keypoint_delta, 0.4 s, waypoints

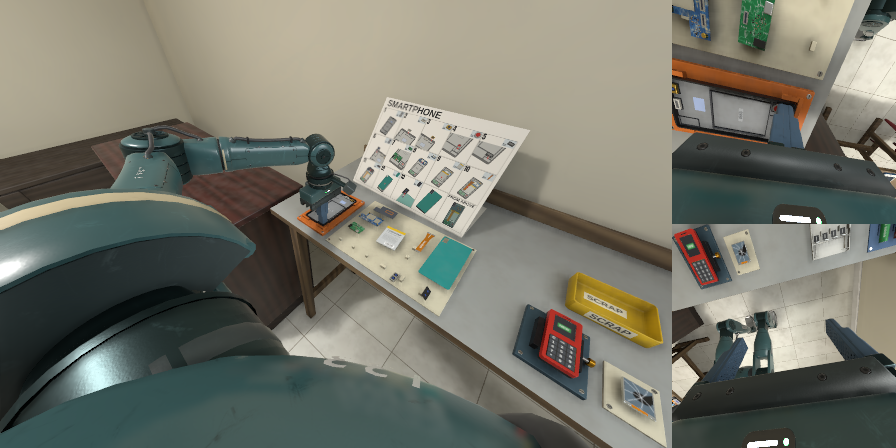R 454 201 -87, 0 100 0, 74 0 -67, 110. L -39 435 495, 1 100 0, -67 1 -75, 0. Base. Camera 460, 0 68 73, 100 0 0

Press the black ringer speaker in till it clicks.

R500500502501501500501500500 L500494500497500495503500502 B500501499
